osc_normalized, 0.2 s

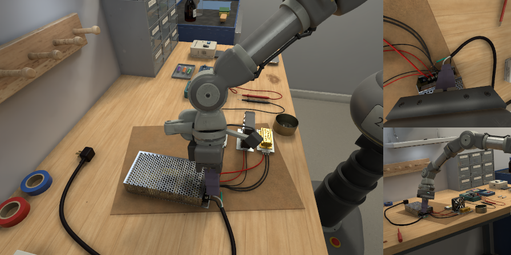R 664 -142 938, 14 36 -92, 67 65 36, 0. Camera 835 38 1360, -39 -61 -69, -84 55 -1

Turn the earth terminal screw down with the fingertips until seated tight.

[0.016, 0.003, 0.002, 0.003, 0.001, -0.346, 1.00]
